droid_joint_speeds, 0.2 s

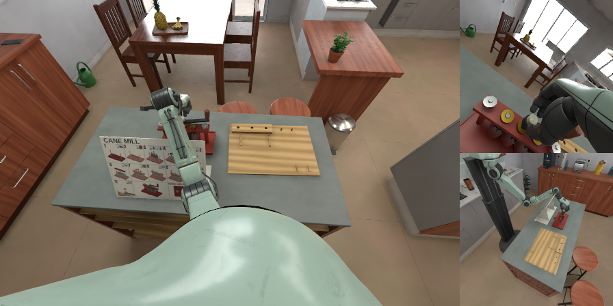R joints -34 34 88 -18 -84 23, 685 358 205, 7 1 -100, 99 12 7, 25, tips 19 34 149, 31 78 150, 8 78 149, -13 48 80. Torso joints 740. Base. Head 11 56. Camera 100 14 848, 55 11 -83, 19 -98 0

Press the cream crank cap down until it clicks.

[0.00, 0.00, 0.00, 0.00, 0.00, 0.00, 0.84, 0.000, 0.025, 0.000, 0.003, -0.024, -0.003, 0.000, -0.020, 0.000, 0.000, 0.000, 0.000, 0.000, 0.000, 0.000, 0.00, 0.00, 0.00]
